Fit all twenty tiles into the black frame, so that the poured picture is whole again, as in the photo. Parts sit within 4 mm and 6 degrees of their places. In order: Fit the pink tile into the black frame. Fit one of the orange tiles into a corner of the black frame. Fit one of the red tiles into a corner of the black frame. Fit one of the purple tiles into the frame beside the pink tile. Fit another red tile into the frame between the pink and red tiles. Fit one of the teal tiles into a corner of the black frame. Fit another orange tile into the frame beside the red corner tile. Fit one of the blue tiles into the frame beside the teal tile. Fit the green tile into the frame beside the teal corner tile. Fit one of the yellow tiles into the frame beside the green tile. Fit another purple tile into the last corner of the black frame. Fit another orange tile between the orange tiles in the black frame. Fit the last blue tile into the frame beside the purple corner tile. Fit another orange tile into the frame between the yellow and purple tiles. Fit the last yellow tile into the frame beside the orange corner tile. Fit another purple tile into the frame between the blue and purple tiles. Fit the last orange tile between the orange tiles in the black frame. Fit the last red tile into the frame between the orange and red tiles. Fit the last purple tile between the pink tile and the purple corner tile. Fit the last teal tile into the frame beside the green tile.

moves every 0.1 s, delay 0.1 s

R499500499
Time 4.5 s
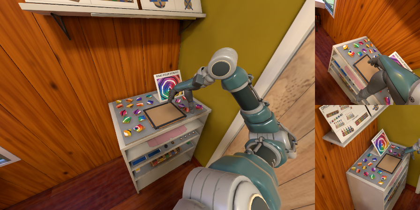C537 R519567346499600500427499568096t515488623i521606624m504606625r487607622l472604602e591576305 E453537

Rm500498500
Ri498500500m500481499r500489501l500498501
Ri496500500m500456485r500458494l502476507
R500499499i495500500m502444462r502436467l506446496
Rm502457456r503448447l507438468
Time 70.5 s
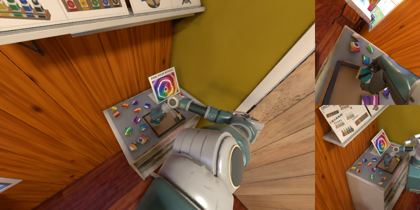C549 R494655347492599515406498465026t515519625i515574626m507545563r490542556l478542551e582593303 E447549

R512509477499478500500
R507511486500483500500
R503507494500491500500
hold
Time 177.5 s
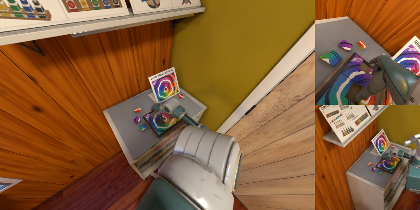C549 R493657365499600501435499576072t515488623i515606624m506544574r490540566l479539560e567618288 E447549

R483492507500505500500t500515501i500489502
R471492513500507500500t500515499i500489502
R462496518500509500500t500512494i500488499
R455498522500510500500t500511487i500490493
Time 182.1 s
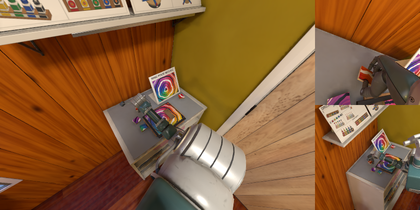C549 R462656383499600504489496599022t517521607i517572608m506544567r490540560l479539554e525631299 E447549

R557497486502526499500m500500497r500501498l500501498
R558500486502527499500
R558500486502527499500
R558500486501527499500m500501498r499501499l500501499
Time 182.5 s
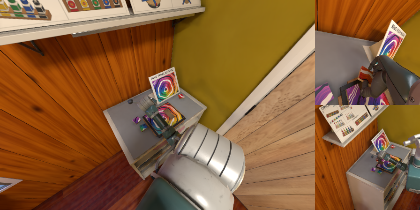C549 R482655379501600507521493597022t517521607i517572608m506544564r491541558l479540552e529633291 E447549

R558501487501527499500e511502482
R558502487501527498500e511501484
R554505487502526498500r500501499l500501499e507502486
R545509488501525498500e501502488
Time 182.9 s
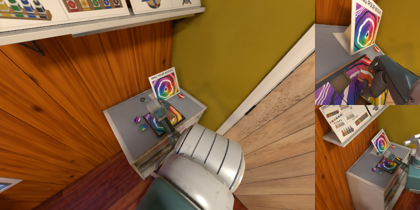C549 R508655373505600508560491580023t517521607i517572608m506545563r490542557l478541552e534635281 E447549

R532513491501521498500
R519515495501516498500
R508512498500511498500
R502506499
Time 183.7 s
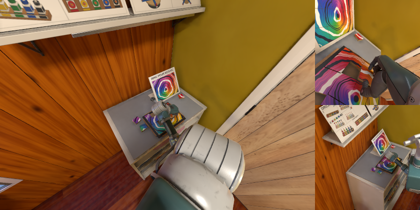C549 R521662371510599506580488558023t517521607i517572608m506545563r490542556l478542551e531636279 E447549

R501499498505498503500e511499494
R501499497508498504500e520497491
R502498497509497505500e526495492
R501499498507498504500e522495494
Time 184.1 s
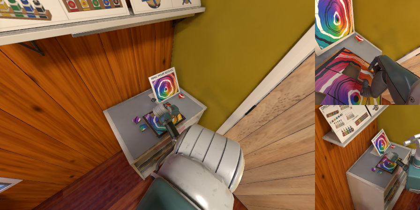C549 R521661371505599516579487560023t517521607i517572608m506545563r490542556l478542551e538635275 E447549

R501500498503499502500
R499502499
R499504499
R499504498
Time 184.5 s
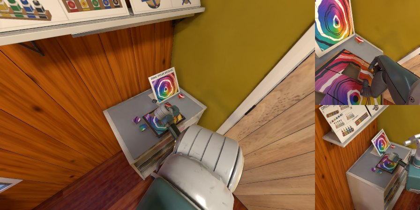C549 R521662371503598518579487560023t517521607i517572608m506545563r490542556l478542551e541634275 E447549

R499501497e507498502
R499500496e509497502
R500499496t499505499r500501500
R499499496
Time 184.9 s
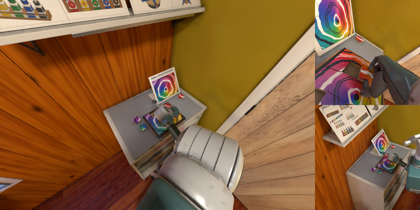C549 R520663370503598519579487560023t517521607i517572608m506545563r490542556l478542551e543634275 E447549

R499500497
hold
R500501499
R500501499499500501500
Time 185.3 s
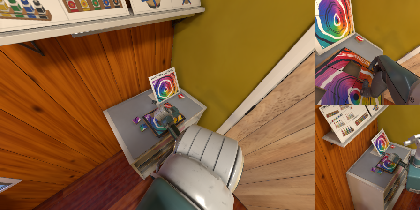C549 R520663369503598518579487560023t516521607i517572608m506545563r490543556l478542551e543634274 E447549

R501502499498500503500
R501502500497500505500
R501502500496500506500
R501503499
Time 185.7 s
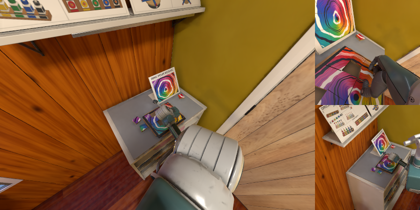C549 R520664369497599514579494560023t516521607i517572608m506545563r490543556l478542551e542634275 E447549

R501504499499500502500
R500504499
Ri501493497
hold
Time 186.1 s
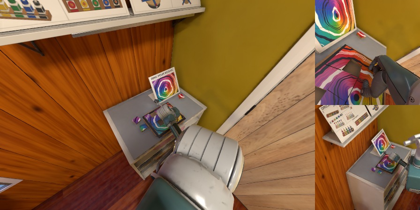C549 R520666370495599513580496560023t516521607i517572608m506545563r490543556l478542551e542634274 E447549

hold
Rt500503499i501497499
Rt500501500i500500501
Rt500499500i500501500
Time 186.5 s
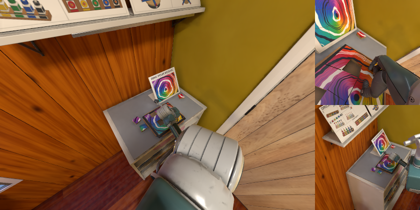C549 R520666370495599513580496560023t516520607i517572608m506545563r490543556l478542551e542634274 E447549

Rt500498500i500502500
Rt499497500i499503500
Rt499496500i499504500
Rt499492505i499509504m500499504r500498503l500498503
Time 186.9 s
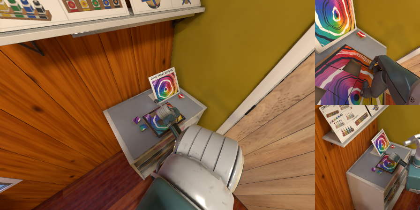C549 R520666370495599513580496560027t516518607i516575608m506545563r490543556l478542551e542634274 E447549

Rt498492506i499507504m500499506r500497504l500499503
Rt498492506r500498506l501498506
R499502498t499492504m500500506r500500504l500500504
R499503498t499491503m500500506r500500503
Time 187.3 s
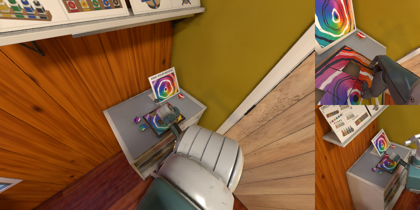C549 R520665370495599514580496560033t515515611i515582612m506544569r490540562l478540556e542634275 E447549

R499502498t499491503r500500502l500500502
R499500498t498491503m500500503r500500502
R498495498t498491502r500500502
R499489500499501499500r500500502l500500501
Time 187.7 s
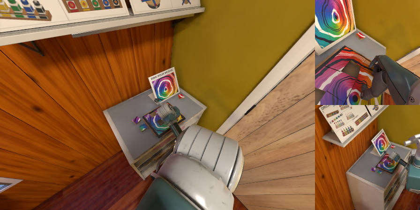C549 R520664370494599513580497560039t514509614i515582612m506544574r490541564l478540558e542634275 E447549

R502480505499502499500t500498499
R508478517499504499500t502505498e499497526
R516482532498506498500t502507497l501499501e498494538
R522489545497507498500e495490547
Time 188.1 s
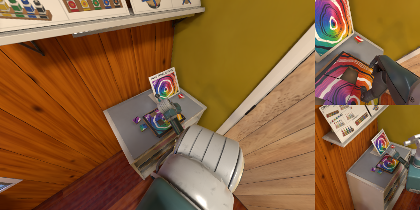C549 R524656377497599511583496556038t515510612i515582612m506544574r490540566l478540559e541632285 E447549

R526495553497508499500e493486550
R527498556497508499500e492482551
R527499556498508498500e492478552
R527499556498508498500
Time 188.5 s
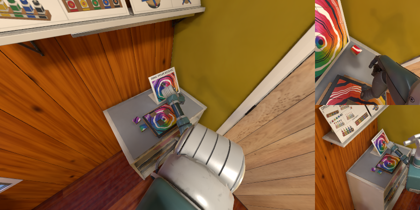C549 R535655399499600506588498547036t515512611i515582612m506544574r490540566l479539559e538626305 E447549

R528500557498508499500
R526504553498507499500
R521512544498507499500
R515517529499506499500
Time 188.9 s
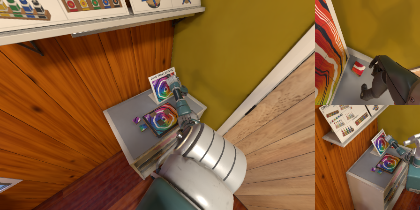C549 R545658420501600502593499537036t515512611i515582612m506544574r490540566l479539559e531611326 E447549

R508517514499504499500
R503513504500503499500
hold
hold
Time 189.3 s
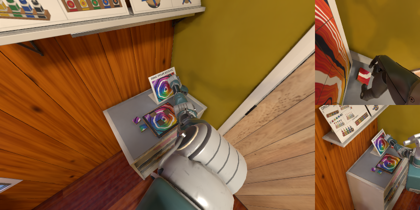C549 R547663425501600500595499532036t515512611i515582612m506544574r490540566l479539559e528605332 E447549

hold
hold
R501505497
R502511497
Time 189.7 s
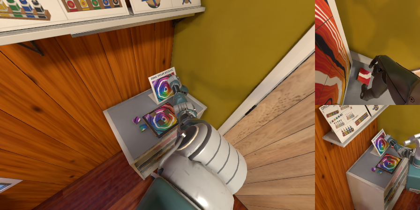C549 R547664425502600501595498532036t515512611i515582612m506544574r490540566l479539559e528606332 E447549

R501512497
R500508498
R500504498
hold
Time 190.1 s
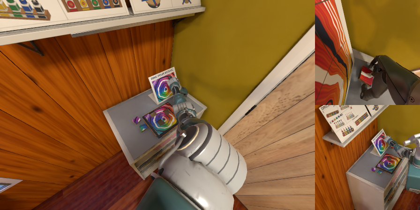C549 R548669425502600501595498532036t515512611i515582612m506544574r490540566l479539559e527605332 E447549

hold
R500498497
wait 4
R500498497
hold
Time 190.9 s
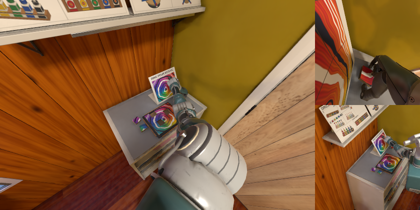C549 R548668425502600501595498532036t515512611i515582612m506544574r490540566l479539559e527605332 E447549

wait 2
Rt501505495i501495495
hold
Rt501504496i501496496
Rt500505499i500497499
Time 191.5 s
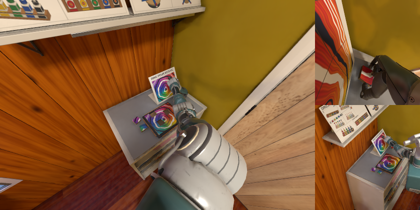C549 R548668424502600501595498532028t516517607i516577608m506544574r490540566l479539559e527605332 E447549

Rt501505500i501495500
hold
Rt500501500i500499500
Rt500503499i500496499m500500498r500500498l500500498
R500496497i500496498m500500497r500500497
R500489497t500504499m500500497l501500497
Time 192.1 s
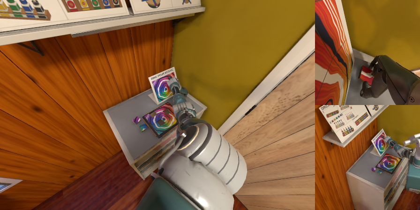C549 R548668424502600501595498532026t516518607i516575608m506544573r490540564l479539558e527605332 E447549

R500486497500496500500t500505499i501495499m500500497r500500497
R499486498500490500500i501495499m500500497r500500497l501501498
R499487496499482500500m500500497l500500498
R498484495499475500500m500500497r500500497l500500498
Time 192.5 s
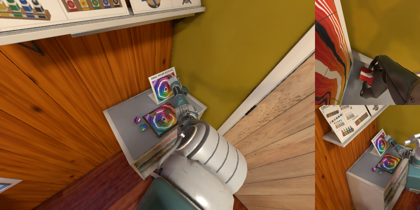C549 R547663424502600500590498544026t516518607i517575608m506544569r490540561l479540555e531609328 E447549

R496483492499470500500m500500497l500500498
R493483489499468501500
R490486485499468501500m500500497r500501498l500501498e531508477
R489489484499468500500
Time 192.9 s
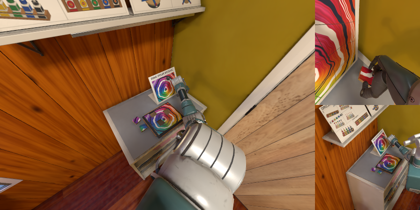C549 R544656421502600500562499579026t516518607i517575608m506544566r491540559l479540553e543615318 E447549

R488493483499468500500
R487496482499468500500m500501498r499501498l500501499
R486498481499468500500
R487499481499467500500
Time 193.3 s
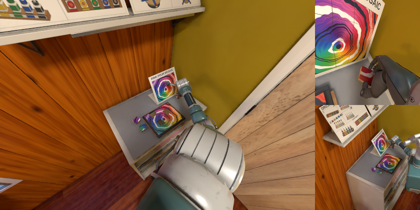C549 R539655414503600499520500598027t516518607i517575608m506545563r490542557l478541552e554616309 E447549

R487499482499467500500
R487499482499468500500r500502499l500501499
R486499482500468499500
R487500482500468499500
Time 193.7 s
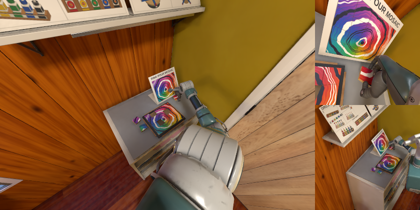C549 R533654407505600500474501597027t516518607i517575608m506545563r490543556l478542551e563613305 E447549

R487500481499468500500
R487499482499468500500
R487499482500468499500
R486500482500468499500
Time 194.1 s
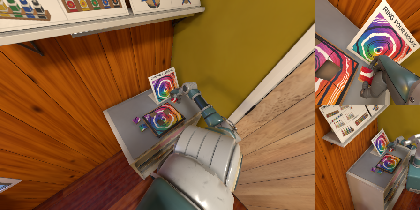C549 R528654400506600503434502575027t516518607i517575608m506545563r490543555l478542551e569608304 E447549

R486500481499467499500
R487500481499467499500
R487500482500468499500
R487500482500468500500
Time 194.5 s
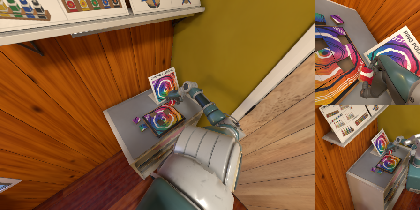C549 R522655393506600506407504537027t516518607i517575608m506545563r490543555l478542551e571604307 E447549

R486500482500468500500
R487501482501468500500
R487504482501468499500
R487505482501467499500
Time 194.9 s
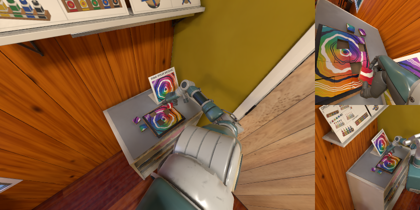C549 R517655386504599509400504492027t516518607i517575608m506545563r490543555l478542551e569602311 E447549

R489507484501468500500
R492508488501471500500
R495509492500475500500
R497507495500480500500
